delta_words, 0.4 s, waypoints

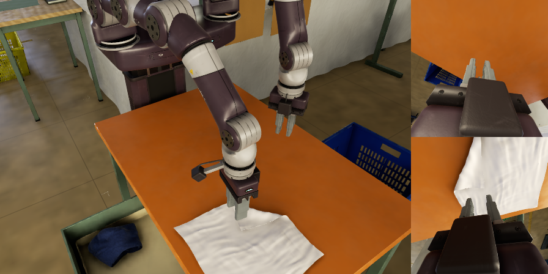R 57 605 494, 0 100 -2, 38 -2 -93, 32. L 210 560 738, 0 100 0, -89 0 46, 20. Base. Camera 1481, -2 62 79, 100 3 0

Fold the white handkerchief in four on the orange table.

R right 17 down 8 away 7 tipaway 0 L right 0 B500500500
